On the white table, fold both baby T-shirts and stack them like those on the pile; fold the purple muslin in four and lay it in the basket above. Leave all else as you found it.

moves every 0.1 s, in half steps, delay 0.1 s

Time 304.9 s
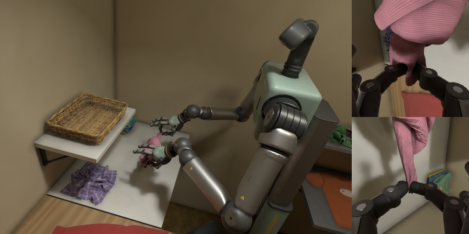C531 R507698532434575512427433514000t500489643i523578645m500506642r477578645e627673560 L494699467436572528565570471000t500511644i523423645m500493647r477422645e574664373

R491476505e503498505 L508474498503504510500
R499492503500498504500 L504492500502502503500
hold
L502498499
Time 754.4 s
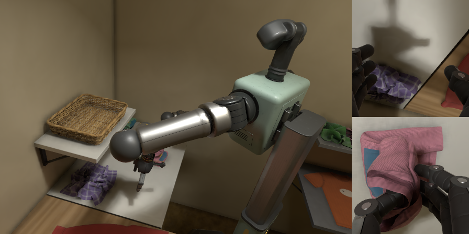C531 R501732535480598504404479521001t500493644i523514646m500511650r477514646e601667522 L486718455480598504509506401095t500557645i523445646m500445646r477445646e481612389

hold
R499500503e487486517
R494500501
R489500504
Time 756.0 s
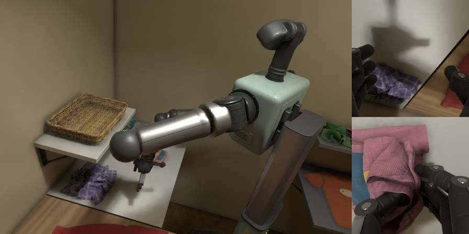C531 R492738538480598504404480521001t500493644i523514646m500511650r477514646e589657527 L486718455480598504509506401095t500557645i523445646m500445646r477445646e481612389

R494510501
R498508501
R501502502
hold
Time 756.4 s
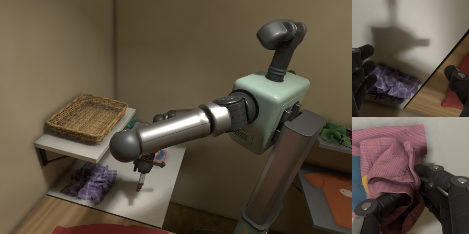C531 R490740538480598504404480521001t500493644i523514646m500511650r477514646e586654526 L486718455480598504509506401095t500557645i523445646m500445646r477445646e481612389

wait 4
R505498497
hold
hold
hold
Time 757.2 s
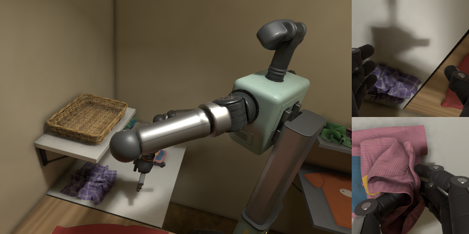C531 R490740538480598504404480521001t500493644i523514646m500511650r477514646e586654526 L486718455480598504509506401095t500557645i523445646m500445646r477445646e481612389

hold
hold
hold
hold
hold
R504496500
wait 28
Rt500498501i500505500m500504500r500505500
Ri500510503r500510503
Ri500510502m500507501r500510502
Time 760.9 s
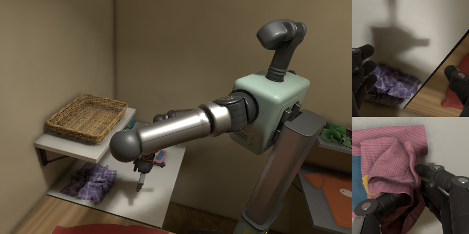C531 R490740538480598504404480521003t500492644i523516647m500513650r477516646e586655526 L486718455480598504509506401095t500557645i523445646m500445646r477445646e481612389

Ri500510502m500508501r500510502
Ri500510502m500509501r500510502
Ri500510501m500508501r500510501
Ri500511501m500508501r500511501
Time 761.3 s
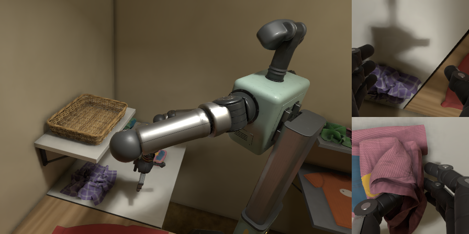C531 R490740538480598504404480521013t500491645i523529650m500522651r477529650e586655526 L486718455480598504509506401095t500557645i523445646m500445646r477445646e481612389

Ri500511501m500508501r500511501
Ri500511500m500508500r500511500
Ri500510500m500507500r500510500
Ri500509499m500507499r500509499
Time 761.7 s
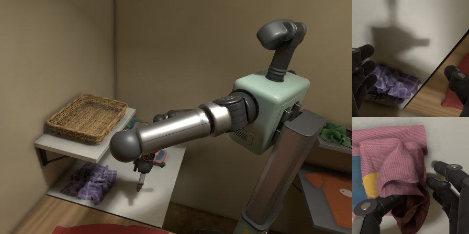C531 R490740538480598504404480521023t500491645i523542650m500531652r477541650e586654526 L486718455480598504509506401095t500557645i523445646m500445646r477445646e481612389

Ri500508499m500507500r500509499
Ri500508499m500507500r500508499
Ri500507498m500507499r500508498
Ri500507498m500506499r500507498
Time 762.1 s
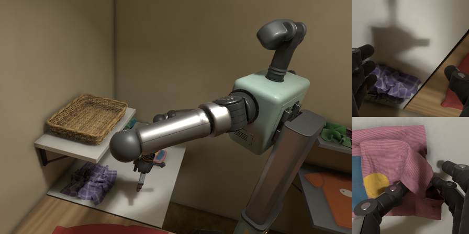C531 R490740538480598504404480521031t500491645i523551649m500539652r477552649e586654526 L486718455480598504509506401095t500557645i523445646m500445646r477445646e481612389

R501492502500500504500i500507498m500506499r500507498
R498484501501502506500i500507499m500507499r500506499
R498480501501502506500i500505499m500507499r500504499
R498482501501500506500m500507498
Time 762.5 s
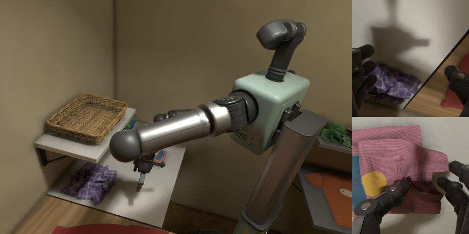C531 R490738538477597505405477521038t500491645i523559647m500547650r477559647e588656527 L486718455480598504509506401095t500557645i523445646m500445646r477445646e481612389

R501490502501500506500i500501499m500507498
Rm500507499
R503498501m500508498
Rm500507498
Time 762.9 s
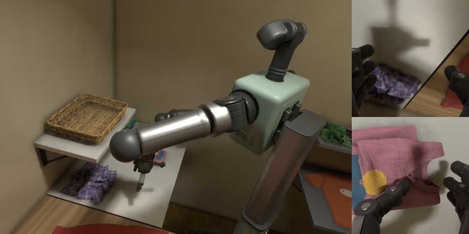C531 R489736539474596506406474521046t500491645i523561647m500555649r477561647e590658527 L486718455480598504509506401095t500557645i523445646m500445646r477445646e481612389

hold
R504498500
hold
hold
R506496499t500496500i500493501m500493501r500493501 L502498503t500498500i500501500m500501500r500501500
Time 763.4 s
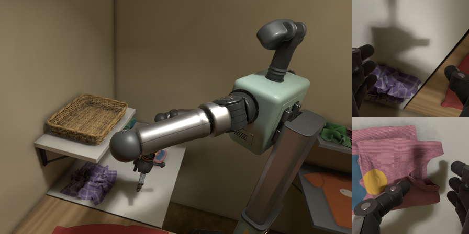C531 R489736539474596506406474521052t500491645i523561646m500561647r477561647e590658527 L486718455480598504509506401095t500557645i523445646m500445646r477445646e481612389

R522484494501500506500t500473500i500477500m500477500r500477500 L502498524500502500500t500494500i500504500m500504500r500504500
R541470490503500512500t500472501i500481500m500482500r500482500 L501498546499506498500t500491500i500508500m500508500r500508500
R553466488505498516500t500470499i500490499m500490499r500490499 L502498555497506499500t500489500i500510500m500510500r500510500
R555466487503498517500t500481499 L503500556497506499500i500511500m500511500r500511500
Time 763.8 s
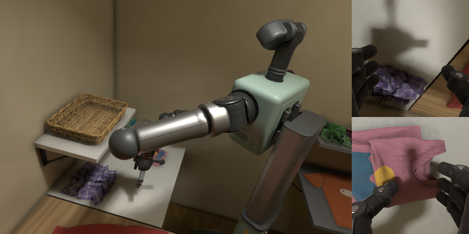C531 R494732537469595507408468521055t500470646i523543647m500543647r477543647e598664527 L486718461481598505506506400084t500551645i523450646m500450646r477450646e479613394

R555478484502500515500i500501500 L502500555499508498500t500494500i500512500m500512500r500512500
R555492484504500514500 L499500554500508500500t500495500i500512500m500512500r500512500
R557500483504500514500 L499500554500506500500t500494500i500505500m500505500r500505500
R558500485504500514500 L501500553499506498500t500493500i500505500m500505500r500505500
